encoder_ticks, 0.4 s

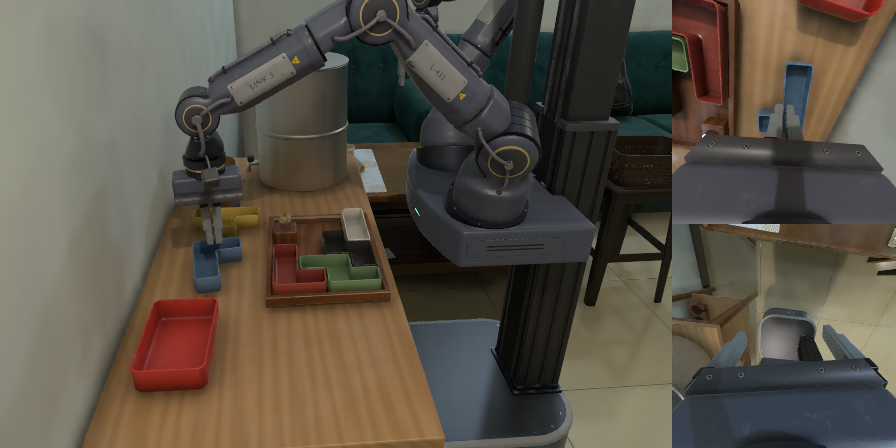R joints 19 -38 -36 125 -35 73 32, 73 -443 181, 0 0 -100, -98 -21 0, 110. L joints -12 49 -25 70 -2 63 94, 585 251 79, -1 0 -100, 99 14 -1, 4. Torso joints 431. Base. Camera 438 1136 556, -7 -88 -46, -100 8 0
2269,1619,1637,3465,1654,2877,2408,110,1915,2606,1761,2840,2030,2762,3115,4,431,0,0,2048

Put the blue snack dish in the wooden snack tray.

2269,1619,1637,3465,1654,2877,2407,110,1922,2647,1763,2775,2041,2783,3136,6,431,0,0,2048
